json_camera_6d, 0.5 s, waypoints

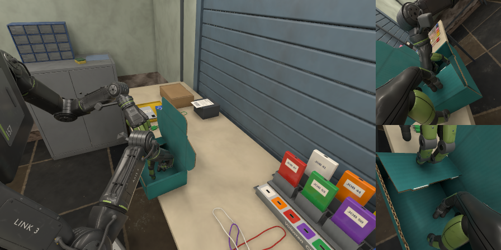R -116 183 767, -7 90 43, 46 -36 81, 35, tips 15 19 124, 23 62 123, 6 75 123, -10 40 66, -22 39 59. L -195 57 826, 23 84 49, -56 -30 77, 44, tips 15 -17 124, 24 -75 125, 6 -78 125, -10 -40 66, -21 -39 59. Base. Camera 592, 2 -84 -55
{"right": {"position": [-0.116, 0.183, 0.767], "rotation": [-0.883, -0.261, 0.391, 0.465, -0.355, 0.811], "gripper": 0.035, "thumb": [0.015, 0.019, 0.124], "index": [0.023, 0.062, 0.123], "middle": [0.006, 0.075, 0.123], "ring": [-0.010, 0.040, 0.066], "little": [-0.022, 0.039, 0.059]}, "left": {"position": [-0.195, 0.057, 0.826], "rotation": [-0.797, 0.452, -0.401, -0.559, -0.302, 0.772], "gripper": 0.044, "thumb": [0.015, -0.017, 0.124], "index": [0.024, -0.075, 0.125], "middle": [0.006, -0.078, 0.125], "ring": [-0.010, -0.040, 0.066], "little": [-0.021, -0.039, 0.059]}, "base": [0.000, 0.000, 0.000]}

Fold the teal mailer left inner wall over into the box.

{"right": {"position": [-0.119, 0.197, 0.768], "rotation": [-0.884, -0.262, 0.388, 0.459, -0.321, 0.829], "gripper": 0.043, "thumb": [0.015, 0.019, 0.124], "index": [0.024, 0.077, 0.126], "middle": [0.006, 0.076, 0.127], "ring": [-0.010, 0.040, 0.066], "little": [-0.021, 0.039, 0.059]}, "left": {"position": [-0.192, 0.062, 0.826], "rotation": [-0.810, 0.465, -0.356, -0.537, -0.346, 0.769], "gripper": 0.049, "thumb": [0.015, -0.016, 0.124], "index": [0.024, -0.082, 0.125], "middle": [0.006, -0.078, 0.125], "ring": [-0.010, -0.041, 0.066], "little": [-0.021, -0.039, 0.059]}, "base": [0.000, 0.000, 0.001]}
